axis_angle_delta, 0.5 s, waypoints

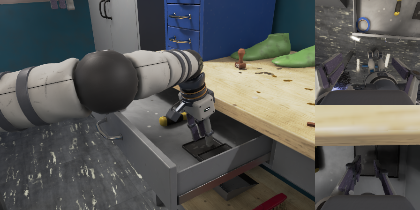R 589 -274 773, 29 3 -96, -8 -99 -6, 35. L 383 136 1110, 0 0 -100, 0 -100 0, 120. Camera 154 -714 1152, 50 76 -41, 83 -56 -5

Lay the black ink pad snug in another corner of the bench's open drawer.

right position: 0.3 0.9 -1.9; rotation: 0.37 0.90 0.23 2.2
left position: 0.0 0.0 0.0
